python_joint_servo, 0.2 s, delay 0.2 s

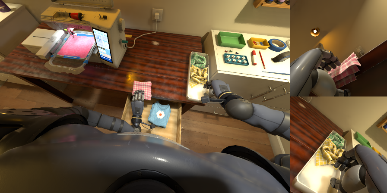R joints 56 80 -90 141 1 -61 90, 429 -271 317, 29 0 -96, 96 0 29, 24, tips 15 27 125, 21 66 125, 4 66 125, -12 67 122, -27 69 109. L joints 19 27 -100 94 -83 -101 113, 385 84 194, 91 7 -41, -41 -3 -91, 60, tips 15 -9 125, 21 -84 125, 4 -85 125, -13 -85 122, -27 -87 109. Torso joints 658. Base. Camera 110 11 802, 41 8 -91, 19 -98 0
right.servo_j([0.970, 1.397, -1.578, 2.456, 0.024, -1.060, 1.562])
right.gripper.move(0.024)
right.move_thumb(0.015, 0.027, 0.125)
right.move_index(0.021, 0.066, 0.125)
right.move_middle(0.004, 0.066, 0.125)
right.move_ring(-0.012, 0.067, 0.122)
right.move_little(-0.027, 0.069, 0.109)
left.servo_j([0.337, 0.463, -1.739, 1.633, -1.445, -1.764, 1.973])
left.gripper.move(0.060)
left.move_thumb(0.015, -0.009, 0.125)
left.move_index(0.021, -0.084, 0.125)
left.move_middle(0.004, -0.085, 0.125)
left.move_ring(-0.013, -0.085, 0.122)
left.move_little(-0.027, -0.087, 0.109)
torso.move(0.658)
base.move(0.000, 0.000, 0.000)

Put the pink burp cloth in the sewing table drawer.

right.servo_j([0.969, 1.396, -1.579, 2.455, 0.022, -1.060, 1.563])
left.servo_j([0.327, 0.465, -1.717, 1.628, -1.454, -1.745, 1.976])
left.gripper.move(0.054)
left.move_thumb(0.015, -0.014, 0.125)
left.move_index(0.021, -0.079, 0.125)
left.move_middle(0.004, -0.080, 0.125)
left.move_ring(-0.013, -0.080, 0.122)
left.move_little(-0.027, -0.083, 0.109)
